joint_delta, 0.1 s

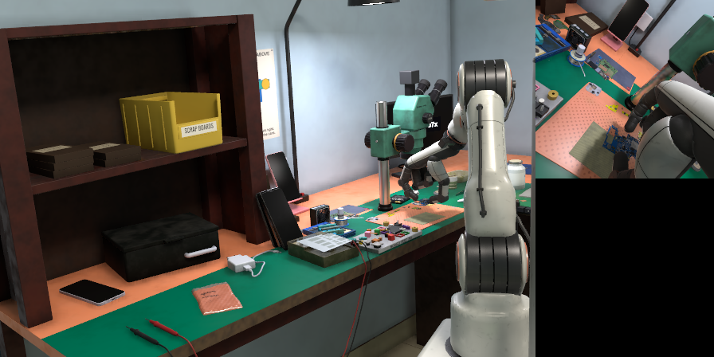R joints 73 23 89 25 61 -95, 369 -563 46, 3 -1 -100, 96 -28 3, 22, tips 24 37 155, 25 96 157, 9 64 89, -14 60 80, -31 59 73. Torso joints 269. Camera -201 1183 560, 52 -83 -22, -86 -51 -8

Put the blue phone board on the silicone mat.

R500511514520478486485t501509497i501490496m500500501r500500500l501500501
